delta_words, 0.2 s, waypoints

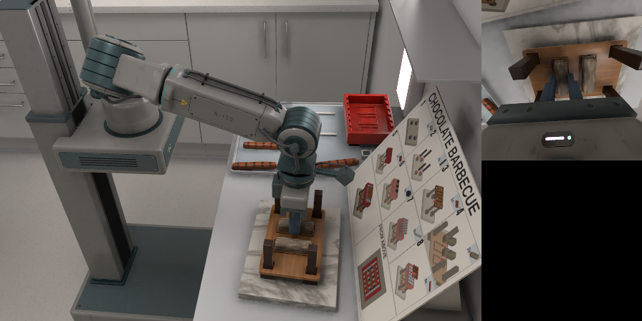R 74 691 639, 0 100 0, -20 0 -98, 21. Base. Camera 1637, -3 63 77, 100 5 0

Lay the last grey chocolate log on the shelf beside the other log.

R down 2 away 1 open 15
